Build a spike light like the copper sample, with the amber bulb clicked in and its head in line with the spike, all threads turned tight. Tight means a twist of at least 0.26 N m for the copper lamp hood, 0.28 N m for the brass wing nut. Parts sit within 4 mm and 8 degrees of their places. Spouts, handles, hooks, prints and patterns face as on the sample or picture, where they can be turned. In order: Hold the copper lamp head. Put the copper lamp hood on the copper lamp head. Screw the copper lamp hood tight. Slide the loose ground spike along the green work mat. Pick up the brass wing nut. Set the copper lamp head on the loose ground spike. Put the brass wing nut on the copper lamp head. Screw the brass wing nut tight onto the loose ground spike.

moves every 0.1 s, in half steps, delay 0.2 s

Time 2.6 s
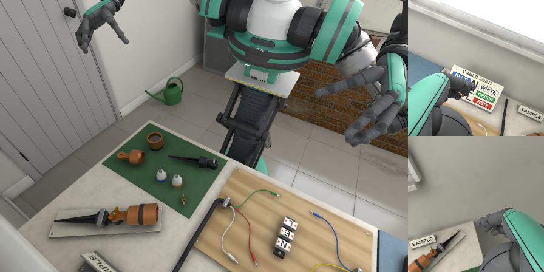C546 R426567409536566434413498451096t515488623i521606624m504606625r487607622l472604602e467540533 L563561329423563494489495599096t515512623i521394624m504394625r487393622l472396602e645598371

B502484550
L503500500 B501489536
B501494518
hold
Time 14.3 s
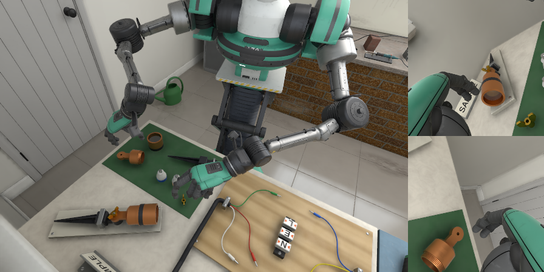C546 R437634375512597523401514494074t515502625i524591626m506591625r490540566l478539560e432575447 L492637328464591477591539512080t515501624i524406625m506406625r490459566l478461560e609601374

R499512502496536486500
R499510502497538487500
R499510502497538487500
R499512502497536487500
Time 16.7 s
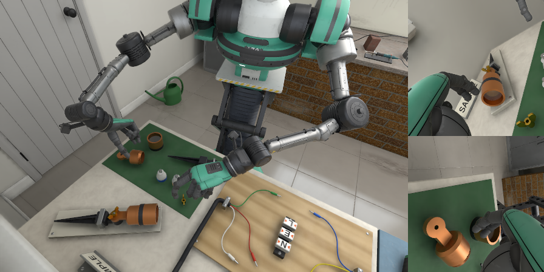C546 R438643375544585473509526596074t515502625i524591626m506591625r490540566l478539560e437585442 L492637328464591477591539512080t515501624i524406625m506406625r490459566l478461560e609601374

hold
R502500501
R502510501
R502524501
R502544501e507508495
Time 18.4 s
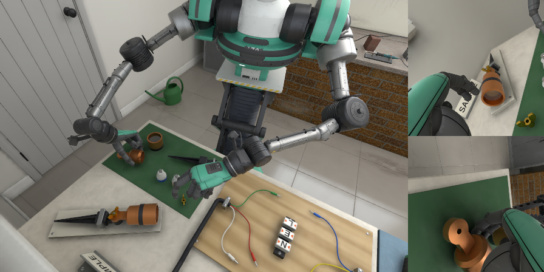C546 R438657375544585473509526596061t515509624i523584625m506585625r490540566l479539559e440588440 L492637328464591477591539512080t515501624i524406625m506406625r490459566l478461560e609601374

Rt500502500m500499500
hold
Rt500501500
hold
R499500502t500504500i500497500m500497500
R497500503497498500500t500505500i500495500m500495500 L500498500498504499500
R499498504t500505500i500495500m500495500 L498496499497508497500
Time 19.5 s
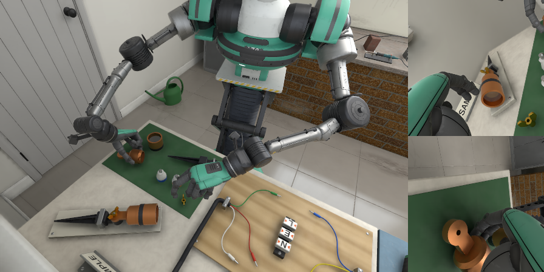C546 R438656375544585472509527596053t515513624i524580625m506580625r490540566l479539559e439588441 L492637328465591477592538507080t515501624i524406625m506406625r490459566l478461560e608600373

Rt501519497i499493499m500492498r500500498l500500499 L493486499495516496500
Rt503535491i498485497m500485495r500500497l500500497 L491484498495514496500
R500496500499496502500t504544486i498479495m500479493r500500497l501500497 L490484500494514495500
R500492500496490505500t504541486r500500497l501501497 L490482500493516497500e485482490
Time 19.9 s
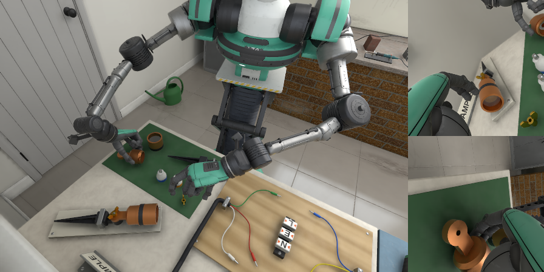C546 R438656375545585472509527596049t515514624i524577625m506579625r490540566l479539559e439588441 L491635328465591477594535495080t515501624i524406625m506406625r490459566l478461560e606597371

R500488500494478511500t504543485i498476494m499477492r500500497 L488480498494516498500
R503484500490470515500r500500497l500500498 L488482498495514496500
R505480497489468517500r500500497l500500498 L487482500495514496500
R508476496488468518500 L487480500494516495500
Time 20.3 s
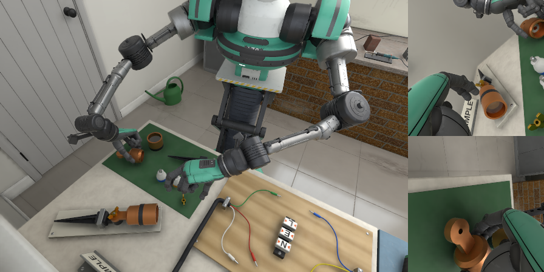C546 R438655375544586474499529596046t516517624i524577625m506578625r490540561l479540555e438587442 L488631327465591477593532482080t515501624i524406625m506406625r490459566l478461560e602594369

R511472493486466517500t503542485i498478495r500501497l500501498 L488480498494516495500
R515472491486466517500 L490482500495514496500
R520472491488468518500 L491482498494514498500
R526472487488470518500m500478493r499501499l500501499 L491484498493516497500
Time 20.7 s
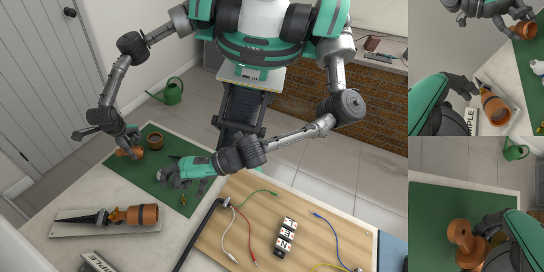C546 R439650374539589476472536589045t516517624i524576625m505577625r490540558l479540553e435585446 L486628327465591477592528471080t515501624i524406625m506406625r490459566l478461560e597591368

R529474483488470518500 L493488499494516495500
R534476481486470520500 L492488501495514496500
R539476480485470521500r500502499e497488495 L494490501495514496500
R542478480485470521500 L496490499493514497500
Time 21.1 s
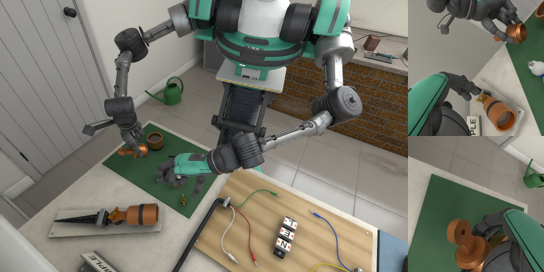C546 R444645372532592476447538576045t515517624i524575625m506577625r490541557l478541552e434583447 L484624327465591477588523459080t515501624i524406625m506406625r490459566l478461560e592588367

R545480477484472520500 L498494499494512498500
R549482475484472520500 L499496502497510497500
R549484475482474522500
R549488475481474523500
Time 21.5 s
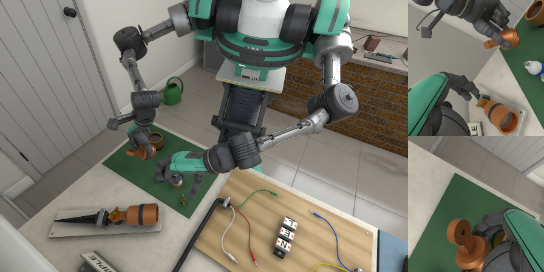C546 R452641367523593471427536557045t515517624i524575625m506577625r490543556l478542551e434582445 L483623326465591476584520450080t515501624i524406625m506406625r490459566l478461560e589586367

R547490477481476523500
R546492478478478524500
R545494480477480525500
R541498482475482524500
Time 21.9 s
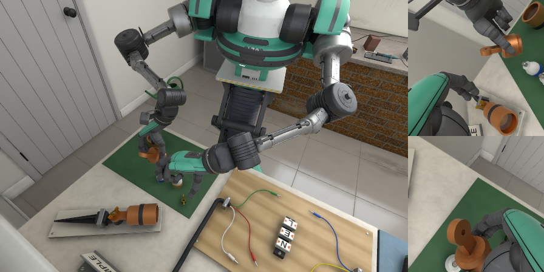C546 R462638361514592463412528537045t515517624i524575625m506577625r490543556l478542551e436583442 L482623327465591477583519448080t515501624i524406625m506406625r490459566l478461560e588586367

R538500482473486524500e511506483
R535500485473488524500
R534502487470492524500
R530506488467498522500e522534489
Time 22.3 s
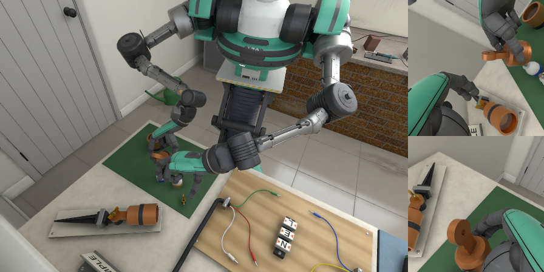C546 R471637356503585447404517521045t515517624i524575625m506577625r490543556l478542551e439585438 L483623326465591477583519448080t515501624i524406625m506406625r490459566l478461560e588586367

R525508492466502519500e528550497
R522510495466506516500e533560504
R517512495465512515500e540570512
R513512497464514512500e546580522
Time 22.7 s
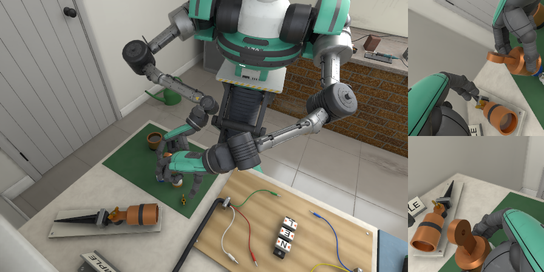C546 R477638353492570429401504515045t515517624i524575625m506577625r490543556l478542551e443591436 L483623326465591477583519448080t515501624i524406625m506406625r490459566l478461560e588586367

R508512499472512509500e543572530
R503508503481510505500e534552525
Re519526515
R500500500
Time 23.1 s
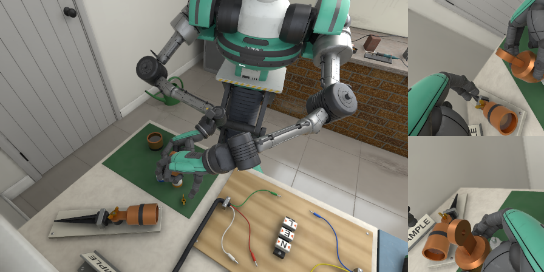C546 R479640351480551416403500523045t515517624i524575625m506577625r490543556l478542551e452607440 L483623326465591477583519448080t515501624i524406625m506406625r490459566l478461560e588586367

R498500499499500502500
R500500500
hold
hold
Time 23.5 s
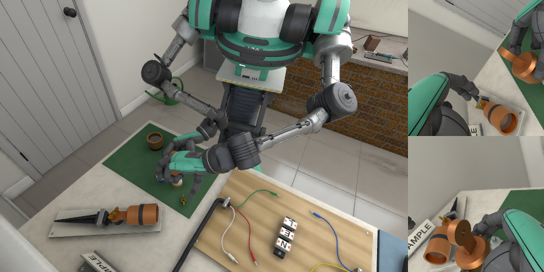C546 R479640351478547415403500525045t515517624i524575625m506577625r490543556l478542551e455610442 L483623326465591477583519448080t515501624i524406625m506406625r490459566l478461560e588586367

R500500500
R501506498503500500500
R500512497506500499500e509510505
R501520496508500499500e514518511
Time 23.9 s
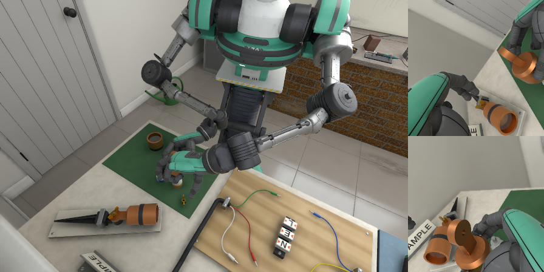C546 R479640351478547415403500525045t515517624i524575625m506577625r490543556l478542551e455610442 L483623326465591477583519448080t515501624i524406625m506406625r490459566l478461560e588586367

R501526496510500498500e518522512
R500524497508500499500e517520511
R500516500506500499500e511514509
R500508500e506506505 L500498500
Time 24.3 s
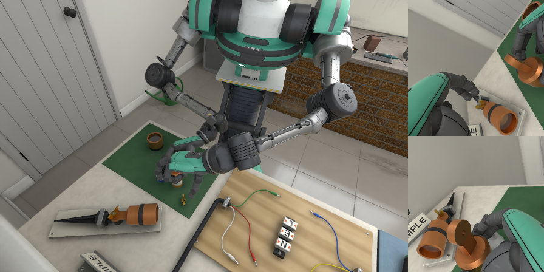C546 R479645350478553418403499525045t515517624i524575625m506577625r490543556l478542551e458613443 L483623326465591477583519448080t515501624i524406625m506406625r490459566l478461560e588586367

Re503502503
hold
hold
R502502501502500501500
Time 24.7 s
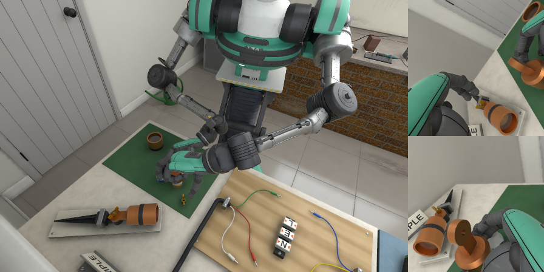C546 R479647350478554419403499525045t515517624i524575625m506577625r490543556l478542551e459615444 L483623326465591477583519448080t515501624i524406625m506406625r490459566l478461560e588586367

R502504501e507508508
R502508501e511514512
R499510502e511514512
R499512502e510512510
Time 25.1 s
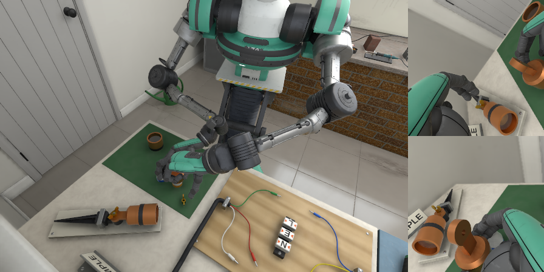C546 R480648350478555419403498525045t515517624i524575625m506577625r490543556l478542551e460616445 L482623326465591477583519448080t515501624i524406625m506406625r490459566l478461560e588586367

R500510500e508510509
R502506501e506506505
hold
hold
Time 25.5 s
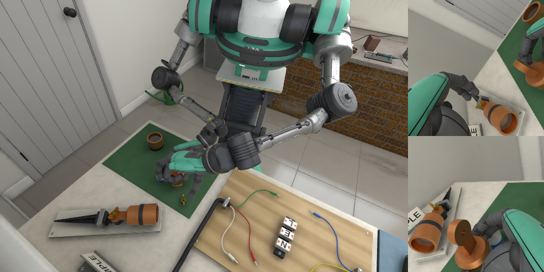C546 R479650350478554419403498525045t515517624i524575625m506577625r490543556l478542551e462618447 L482623326465591477583519448080t515501624i524406625m506406625r490459566l478461560e588586367

hold
R500508500
R500518500e511510509
R500524500e517514514
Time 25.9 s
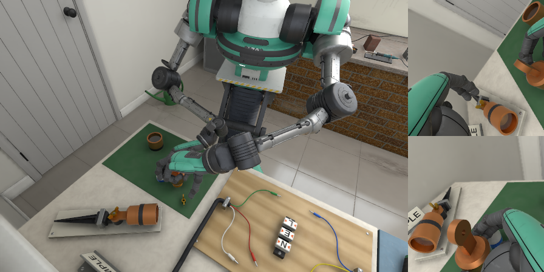C546 R479650351478554419403498525045t515517624i524575625m506577625r490543556l478542551e463619447 L483623326465591477583519448080t515501624i524406625m506406625r490459566l478461560e588586367

R502526501t504543484i497478494m500478494e516514513
R500530500e515512510
R500532500e514514511
Rt499542485e514512511
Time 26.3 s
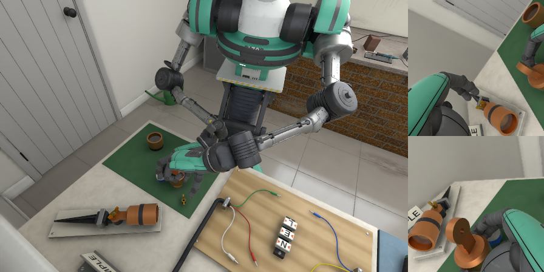C546 R480653351478553418403498525045t518517624i524576625m507578625r490543556l478542551e465621449 L483622327465591476583519448080t515501624i524406625m506406625r490459566l478461560e588586367

R500520500t500542484m499478493
R500504500e514510514
R500482503e518514519
R502458501503500497500e519516521
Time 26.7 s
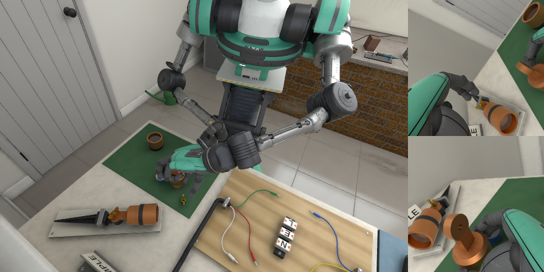C546 R479654350477553418403498525044t520518624i524575625m507578625r490543556l478542551e467623451 L483622327465591477583519448080t515501624i524406625m506406625r490459566l478461560e588586367

R500440500e512508510
R499442502e505502504
R500454503e506502502
R500474500e506504502
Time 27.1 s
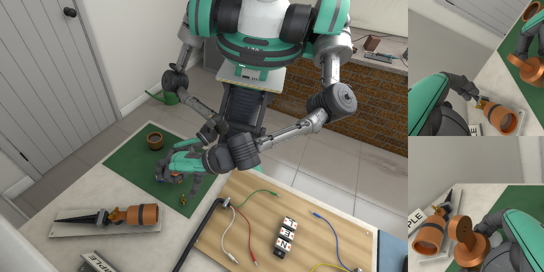C546 R480645350479555419403499525044t518518624i523575625m507578625r490543556l478542551e471625454 L483623326465591477583519448080t515501624i524406625m506406625r490459566l478461560e588586367

hold
hold
hold
R499494502494498485500
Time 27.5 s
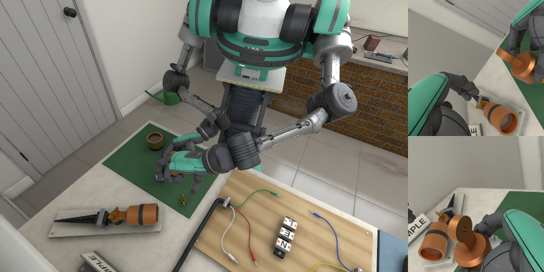C546 R480641350479555419403499525044t518518624i523575625m507578625r490543556l478542551e472626454 L482623326465591477583519448080t515501624i524406625m506406625r490459566l478461560e588586367

R496490502490498471500
R489484501491498464500
R483478502491498464500
R475476503491496464500t503542485i499479495m499478493e479494526
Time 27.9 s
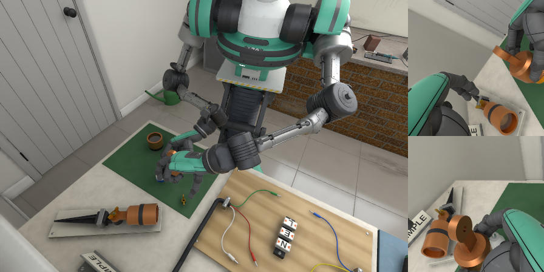C546 R479640350487554417404513524044t518518624i523575625m507578625r490543556l478542551e471626456 L483623326465591477583519448080t515501624i524406625m506406625r490459566l478461560e588586367

R466476501489496463500e473492527
R458476502489498463500e474492528
R450476501491498464500e476492527
R443474500491498464500e474488528
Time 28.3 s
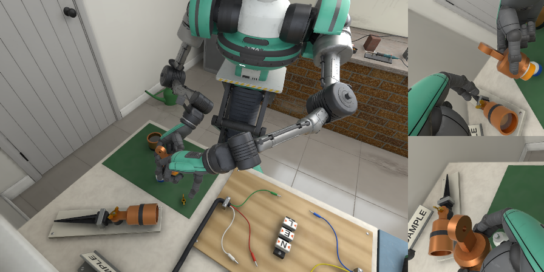C546 R474634350503549413411541520044t519517624i524575625m506578625r490543556l478542551e467625462 L483623326465591477583519448080t515501624i524406625m506406625r490459566l478461560e588586367

R438474501489498466500e473486527
R433476503489498466500e473486527
R432478501491496464500e477486522
R433478500489496463500e479486516
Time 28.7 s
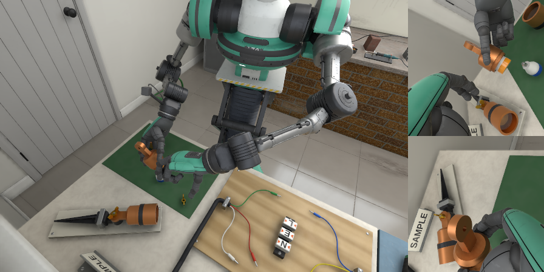C546 R462629350516540410425564515044t519518624i524575625m506578625r490543556l478542551e462623467 L483623326465591477583519448080t515501624i524406625m506406625r490459566l478461560e588586367

R435480501489498463500e481488513 L497500503
R440484501491498464500e485490509 L492506519503494497500
R446484500491498464500 L483508540507488495500
R453486501488498464500 L471514564511484493500
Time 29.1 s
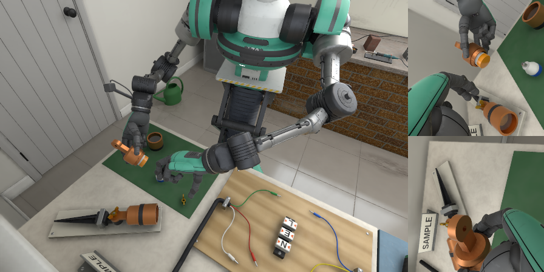C546 R448624350527526407445583508044t519518624i524575625m506578625r490543556l478542551e457620471 L482623327465591477583519448080t515501624i524406625m506406625r490459566l478461560e588586367

R459488500488496464500 L463520583512480492500e499504502
R466492501491496464500 L458520592512478489500
R472492500491498464500 L457520594513476490500
R482496500491498464500 L457520594513476490500
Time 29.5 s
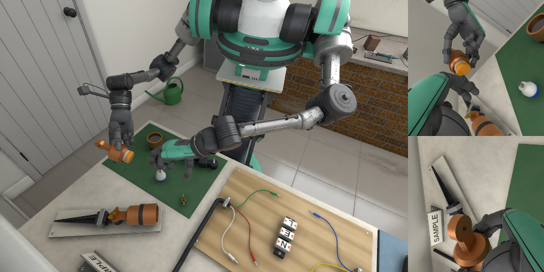C546 R438621350534510407469595499044t519518624i524575625m506578625r490543556l478542551e456619471 L476626342474594479590517461080t515501624i524406625m506406625r490459566l478461560e588587367

R487498500491498467500 L460520594513478490500
R494500501494498479500 L460520594513478490500
L458524592513476490500
L458524592513476490500
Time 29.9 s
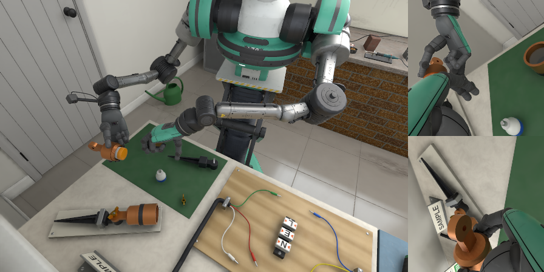C546 R434619350536495407494600493044t519518624i524575625m506578625r490543556l478542551e457620469 L468631362484598485597512478080t515501624i524406625m506406625r490459566l478461560e583588369

L460526591513476490500e447498524
L461528589513476490500e444476519
R500498500 L463530583513478490500e443474523
L471532564511482493500e455494527
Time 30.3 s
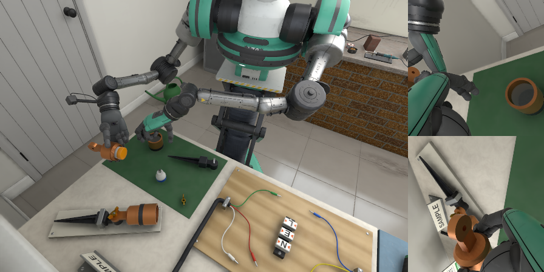C546 R434619350536494407495600492044t519518624i524575625m506578625r490543556l478542551e457620469 L459636382494600493600506496080t515501624i524406625m506406625r490459566l478461560e572589374

L480530543509486495500e469508526
L491518521505492497500
hold
hold
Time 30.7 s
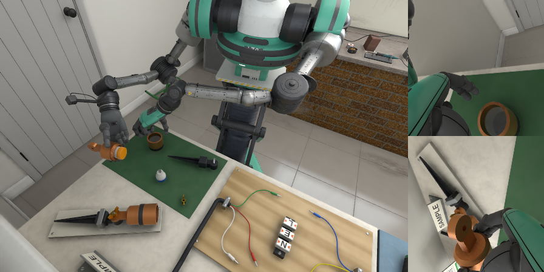C546 R434619350536495407495600492044t519518624i524575625m506578625r490543556l478542551e457620468 L454643395500600500600500509080t515501624i524406625m506406625r490459566l478461560e562587380

hold
L502510504
L502522504
L502538504
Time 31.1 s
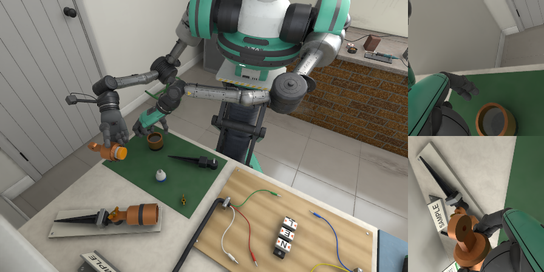C546 R434619350536495407495600492044t519518624i524575625m506578625r490543556l478542551e457620468 L454643395500600500600500509080t515501624i524406625m506406625r490459566l478461560e561587380

L502546504499498502500t500497500i500503500m501503500
L502542504t500495500i500502500m500502500r500500499
L502530501t500483501i500508501m500508500r500500497l501500498
L500516500t500496500i500502500m500502500r500501500l501500500
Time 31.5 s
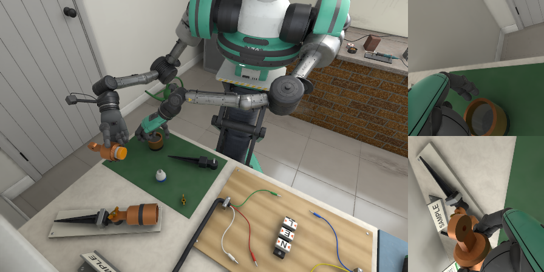C546 R434619350536495407495600492044t519518624i524575625m506578625r490543556l478542551e457620468 L454651397500600500600500510076t515499624i524407625m506407625r490459566l478461560e561590382

Rt503542484i497478494 L500504500t500504500m500499500r500500501
Lm500497500l500500501
Li500499500
Lt500498500i500502500m500503500
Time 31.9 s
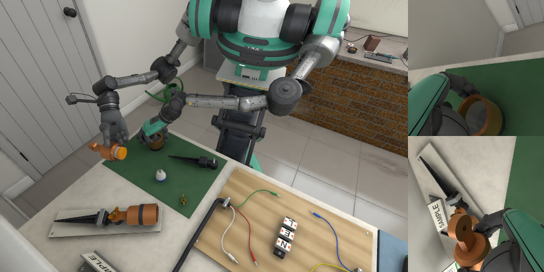C546 R434619350536495407495600492044t520518624i524575625m506577625r490543556l478542551e457620468 L454655397500600500600500510070t515495625i524410626m506410625r490460566l479461560e561592383

Lt500496500i500505500m500505500
L498498499m500505500
Lt500497500i500505500m500505500
Rt500542484 Lt500497500i500505500m500505500
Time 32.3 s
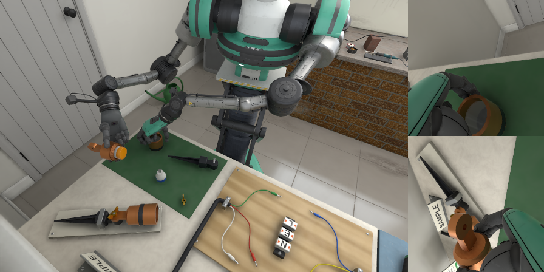C546 R434619350536495407495600492044t521518624i523575625m506577625r490543556l478542551e457620468 L454654397500600500600500510066t515494625i524413625m506413625r490460566l479461560e561592383

L499500502500502500500t500497500i500505500m500505500
Lt500497500i500505500m500505500
Lt500497500i500505500m500505500
L502498501t500501500i500499500m500505500
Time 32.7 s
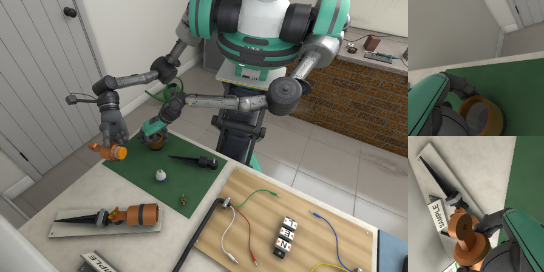C546 R434619350536495407495600492044t521518624i523575625m506577625r490543556l478542551e457620468 L454654396500600500600500509057t515491625i524419626m506419625r490460566l479461560e561592383

L503490500505500504500t501485498i499507499m500506498r500500499l500500499
L505480497509502508500t502467494i499515498m500513496r500500497l500500497
L513468493516504515500t503454487i498522495m500519493l501500497
Rt499542484 L522456489521506525500t503457488m500520493r500500497
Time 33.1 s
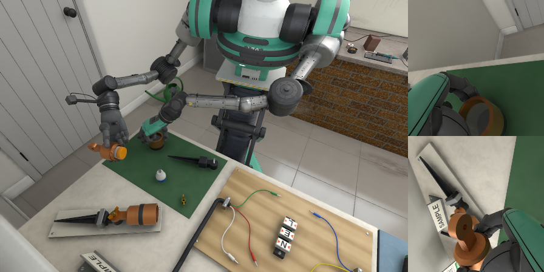C546 R434619350536495407495600492044t521518624i523575625m506577625r490543556l478542551e457620468 L454653397498600502600502509053t516490624i524421625m506422625r490460566l479461559e562592383

L538448479524506530500t503455486i498525494m499523492r500500497l501499497e581510457
R504498501498500499500 L553444473523506532500t504455486m499523493
R517494504495498493500 L567444465519504534500r500500497l500500498
R536494506493494487500 L580446462518500535500r500500497l500500498
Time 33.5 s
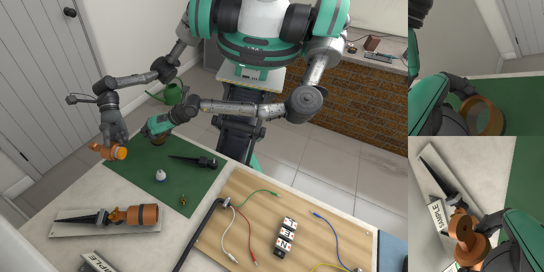C546 R434619350537494407495600492044t519518624i523575625m506578625r490543556l478542551e457620468 L459644394480596517598519507051t515488624i524421625m506422625r490460562l479460555e574594376

R568504511488490480500 L588450458518496535500
R594516517483488476500 L591456458514494537500r500499498l500499498
R606524519480486474500 L592462456509492536500
R606528519480486474500 L594464458507488536500e617498518
